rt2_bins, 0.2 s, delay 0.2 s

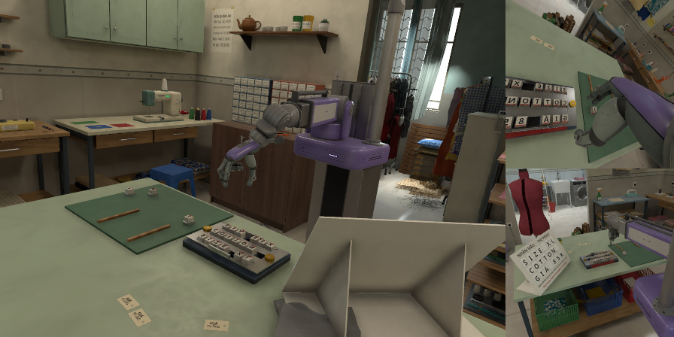R 667 114 186, 0 0 -100, 89 -45 0, 62, tips 15 9 122, 24 87 123, 6 86 123, -9 32 79, -18 32 70. Base. Camera 1354 862 518, -68 -68 -27, -72 69 8

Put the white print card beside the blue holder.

0 128 128 128 128 128 128 0 129 126 128 128 129 128 128 131 128 127 156 128 124 161 128 128 128 128
